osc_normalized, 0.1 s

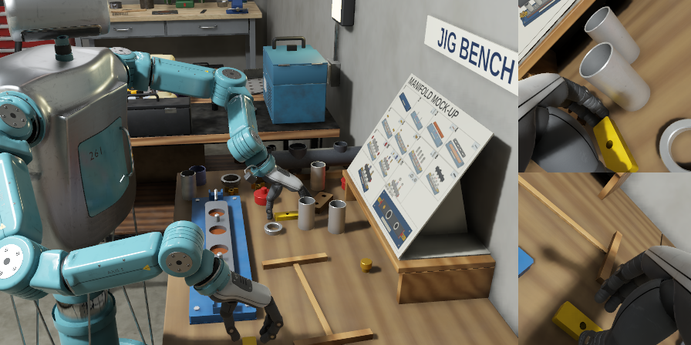R 594 -346 48, 0 0 -100, 93 36 0, 34, tips 15 22 124, 21 71 125, 4 71 125. L 555 146 14, 0 0 -100, -91 -41 0, 75, tips 15 -2 124, 21 -92 125, 4 -92 125. Base. Camera 809 -1063 713, -24 87 -43, 97 26 -1

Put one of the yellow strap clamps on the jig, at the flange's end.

[0.000, 0.000, 0.000, 0.000, 0.000, 0.000, 0.28, 0.000, 0.000, 0.000, 0.000, 0.000, 0.000, 0.000, 0.000, 0.000, -0.003, -0.004, -0.003, 0.000, 0.000, 0.000, -0.42, 0.000, -0.019, 0.000, 0.000, 0.016, 0.000, 0.000, 0.017, 0.000, 0.000, 0.000, 0.000]
